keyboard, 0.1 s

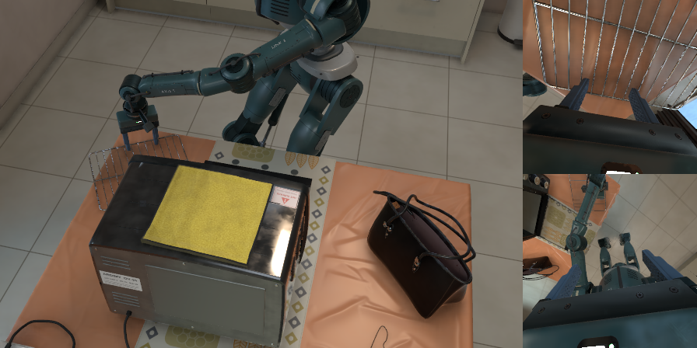R -152 666 1410, 0 100 0, -54 0 84, 110. L -334 1269 1288, 0 100 0, -94 0 -33, 72. Camera 2041, 1 74 68, 100 -2 0

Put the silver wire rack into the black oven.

L> f2
